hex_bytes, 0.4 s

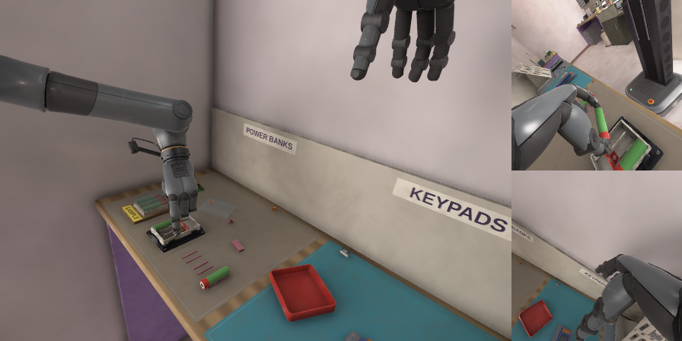R 167 16 370, 0 100 0, 79 0 62, 96, tips 17 -13 122, 29 106 124, 6 107 125, -18 107 121. L -158 385 538, 0 100 -2, -46 1 89, 38, tips 17 -10 123, 27 -85 125, 6 -44 64, -13 -42 56. Camera 457, 3 42 91, 100 -7 0

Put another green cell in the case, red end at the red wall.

8008008008008008000008008008008008008008008008008008008008368B78007F580BE8DC09800800800800800800800800800800800800
